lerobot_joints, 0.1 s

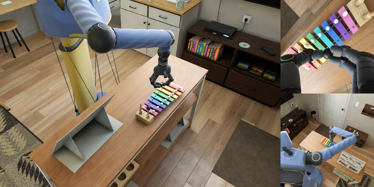R joints 93 59 -113 113 -71 -7 -55, 647 -390 168, 1 -1 -100, -95 -31 0, 14, tips 0 -20 158, 15 16 160, -15 17 160. Torso joints 863. Base. Camera 700 -1465 1131, -13 71 -70, 98 18 1
{"j1.pos": 93.5, "j2.pos": 58.8, "j3.pos": -113.0, "j4.pos": 113.5, "j5.pos": -71.0, "j6.pos": -7.0, "j7.pos": -54.6, "grip.pos": 9, "thumb_x.pos": 0.0, "thumb_y.pos": -20.1, "thumb_z.pos": 157.8, "index_x.pos": 15.2, "index_y.pos": 16.3, "index_z.pos": 160.3, "middle_x.pos": -15.2, "middle_y.pos": 16.6, "middle_z.pos": 159.7, "t1.pos": 863.2, "forward.pos": 0.0, "left.pos": 0.0, "turn_left.pos": 0.0}

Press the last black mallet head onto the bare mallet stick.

{"j1.pos": 95.5, "j2.pos": 63.7, "j3.pos": -113.9, "j4.pos": 115.4, "j5.pos": -73.1, "j6.pos": -5.9, "j7.pos": -57.5, "grip.pos": 0, "thumb_x.pos": 0.0, "thumb_y.pos": -12.5, "thumb_z.pos": 154.8, "index_x.pos": 15.2, "index_y.pos": 8.0, "index_z.pos": 156.6, "middle_x.pos": -15.2, "middle_y.pos": 9.1, "middle_z.pos": 155.7, "t1.pos": 861.1, "forward.pos": 0.0, "left.pos": 0.0, "turn_left.pos": 0.0}
